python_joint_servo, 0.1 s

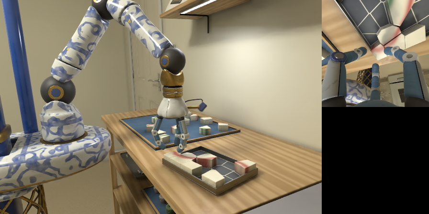R joints 9 29 -42 113 25 48 75, 360 -278 61, -2 2 -100, -77 -64 0, 45, tips 0 -30 147, 26 15 147, -26 15 147. Torso joints 528. Base. Camera 63 -862 310, 40 90 -19, 91 -42 -4
arm.servo_j([0.159, 0.508, -0.725, 1.978, 0.442, 0.846, 1.316])
arm.gripper.move(0.045)
arm.move_thumb(0.000, -0.030, 0.147)
arm.move_index(0.026, 0.015, 0.147)
arm.move_middle(-0.026, 0.015, 0.147)
torso.move(0.528)
base.move(0.000, 0.000, 0.000)

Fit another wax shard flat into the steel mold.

arm.servo_j([0.161, 0.509, -0.724, 1.977, 0.443, 0.846, 1.314])
arm.move_index(0.026, 0.015, 0.146)
base.move(-0.001, 0.033, 0.000)
